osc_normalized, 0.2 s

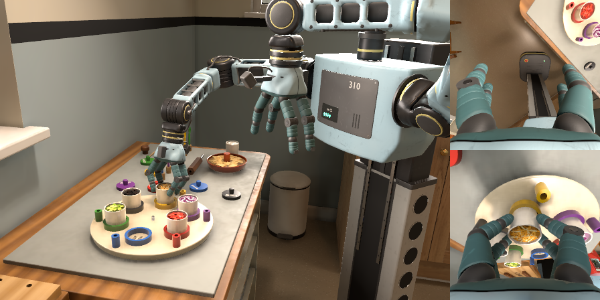R 514 -248 81, 22 15 -96, -56 83 0, 33, tips 19 -24 130, 19 25 131, -19 27 131, -19 -26 131. L 411 140 335, 0 0 -100, 0 -100 0, 112, tips 19 66 131, 19 -66 131, -19 -66 131, -19 66 131. Base. Camera 854 746 561, -44 -83 -33, -89 46 2

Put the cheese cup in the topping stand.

[0.000, -0.002, -0.019, 0.000, 0.000, 0.000, 0.68, 0.000, 0.000, 0.000, 0.000, 0.000, 0.000, 0.000, 0.000, 0.000, 0.000, 0.000, 0.000, 0.000, 0.000, 0.000, 0.000, 0.000, 0.000, -1.00, 0.000, 0.000, 0.000, 0.000, 0.000, 0.000, 0.000, 0.000, 0.000, 0.000, 0.000, 0.000, 0.000, 0.000, 0.000]
